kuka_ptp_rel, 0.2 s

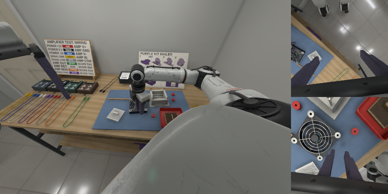R joints 55 62 -59 111 76 -95 -34, 415 -315 76, -1 0 -100, -98 21 1, 30. L joints 126 11 -98 77 124 -97 66, 441 15 363, 0 0 -100, 0 100 0, 128. Torso joints 394. Base. Head -47 43. Camera 127 -60 548, 50 -53 -68, -73 -69 0

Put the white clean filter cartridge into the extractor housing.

R: PTP_REL {A1 2.68, A2 -9.05, A3 -0.32, A4 -7.59, A5 -2.70, A6 -3.02, A7 12.41}
L: PTP_REL {A1 -0.02, A2 0.05, A3 -0.01, A4 0.02, A5 -0.01, A6 0.01, A7 -0.03}
